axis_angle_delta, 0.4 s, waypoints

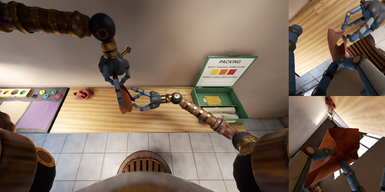R 512 63 197, 0 99 -14, -100 0 0, 30, tips 0 -25 179, 146 0 157, 0 25 178, -146 0 157. L 500 136 409, 0 0 -100, 18 -98 0, 0, tips 0 9 177, 115 0 177, -1 -9 176, -124 0 174. Base. Head 0 56. Camera 107 0 872, 56 0 -83, 0 -100 0

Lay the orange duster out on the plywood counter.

right position: 0.2 0.8 -0.1; rotation: 0.00 0.14 -0.99 0.1; gripper: 3.0; thumb: 0.0 0.0 0.0; index: 0.0 0.0 0.0; middle: 0.0 0.0 0.0; ring: 0.0 0.0 0.0
left position: 0.0 0.0 0.0; thumb: 0.0 -1.5 -1.0; index: 0.0 0.0 0.0; middle: 0.1 2.4 -1.7; ring: -0.5 0.0 -0.3
base: 0.0 0.0 0.0
